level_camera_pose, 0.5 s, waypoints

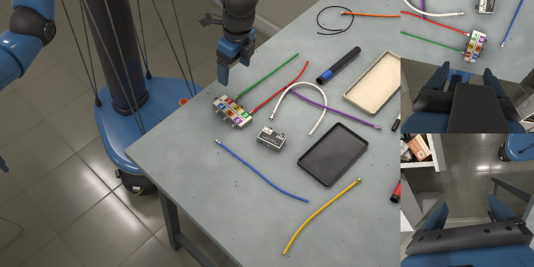R -490 779 402, 0 100 0, 61 0 79, 94. L 81 779 731, 0 100 0, -66 0 -75, 81. Base. Camera 932, -1 83 56, 100 1 0
R378695351500600500561500579094 L520695433500600500434500425081 B500500500

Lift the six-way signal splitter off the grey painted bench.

L512713435500600500426500433072
